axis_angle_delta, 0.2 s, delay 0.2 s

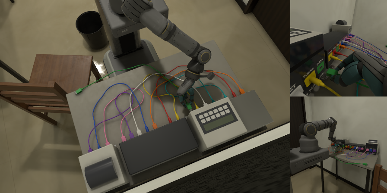R 617 83 59, 65 2 -76, 3 -100 0, 5, tips 13 27 104, 13 51 106, 5 38 53. Base. Camera 845 -157 974, -34 9 -94, 37 93 -5

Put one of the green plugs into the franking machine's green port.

position: 0.6 -0.3 -0.4; rotation: -0.09 0.03 -1.00 1.4; gripper: 0.0; thumb: 0.2 1.4 -0.5; index: 0.2 -1.5 -0.5; middle: 0.0 0.0 0.0
base: 0.0 0.0 0.0
